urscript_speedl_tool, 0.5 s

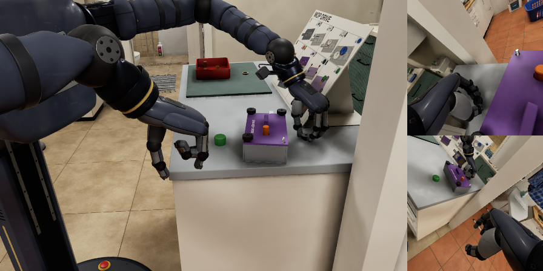R -47 280 449, 0 100 0, 90 0 43, 27, tips 15 17 124, 15 75 125, 6 43 74, -10 41 66, -21 39 59. L 252 390 758, 0 100 0, -72 0 70, 17, tips 15 -28 124, 23 -60 125, 6 -59 125, -10 -40 62, -21 -40 56. Base. Camera 1286, -2 45 89, 100 4 0

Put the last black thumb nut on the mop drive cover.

speedl(in_tool([0.000, 0.000, 0.000, 0.00, 0.00, 0.00]), a=5) # right
rq_move(184) # right
set_thumb([0.000, 0.000, 0.000]) # right
set_index([0.000, 0.000, 0.000]) # right
set_middle([0.000, 0.000, 0.000]) # right
set_ring([0.000, 0.000, 0.000]) # right
set_little([0.000, 0.000, 0.000]) # right
speedl(in_tool([0.000, 0.000, -0.033, 0.00, 0.00, -0.02]), a=5) # left
rq_move(252) # left
set_thumb([0.001, -0.004, -0.001]) # left
set_index([0.000, 0.003, 0.000]) # left
set_middle([0.000, 0.004, -0.001]) # left
set_ring([0.000, 0.000, -0.005]) # left
set_little([-0.001, -0.003, -0.007]) # left
set_base([0.000, 0.000, 0.000])
